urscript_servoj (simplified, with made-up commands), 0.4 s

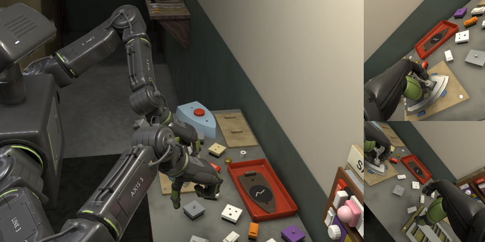R joints 124 69 -103 126 88 -69 40, 418 -226 153, 0 0 -100, 94 34 0, 68, tips 15 5 125, 24 88 126, 6 88 126, -10 40 66, -21 39 59. L joints 120 19 -114 118 71 -71 104, 438 20 65, 0 0 -100, -100 0 0, 25, tips 15 -25 124, 24 -65 125, 7 -65 125, -10 -42 57, -22 -42 51. Torso joints 270. Base. Camera 271 -856 782, 15 82 -55, 99 -16 3
right: servoj([2.1625, 1.1960, -1.7890, 2.1966, 1.5385, -1.2107, 0.7007])
right: rq_move(74)
right: set_thumb([0.015, 0.005, 0.125])
right: set_index([0.024, 0.088, 0.126])
right: set_middle([0.006, 0.088, 0.126])
right: set_ring([-0.010, 0.040, 0.066])
right: set_little([-0.021, 0.039, 0.059])
left: servoj([2.0911, 0.3352, -1.9911, 2.0674, 1.2324, -1.2318, 1.8190])
left: rq_move(188)
left: set_thumb([0.015, -0.025, 0.124])
left: set_index([0.024, -0.065, 0.125])
left: set_middle([0.007, -0.065, 0.125])
left: set_ring([-0.010, -0.042, 0.057])
left: set_little([-0.022, -0.042, 0.051])
set_torso([0.270])
set_base([0.000, 0.000, 0.0000])

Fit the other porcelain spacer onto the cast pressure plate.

right: set_middle([0.006, 0.089, 0.126])
left: servoj([2.1756, 0.3877, -1.8963, 1.9726, 1.3984, -1.2702, 1.6178])
left: rq_move(172)
left: set_thumb([0.015, -0.023, 0.124])
left: set_index([0.024, -0.071, 0.125])
left: set_middle([0.006, -0.070, 0.125])
left: set_ring([-0.010, -0.040, 0.065])
left: set_little([-0.021, -0.039, 0.058])
set_base([0.000, 0.000, 0.0002])
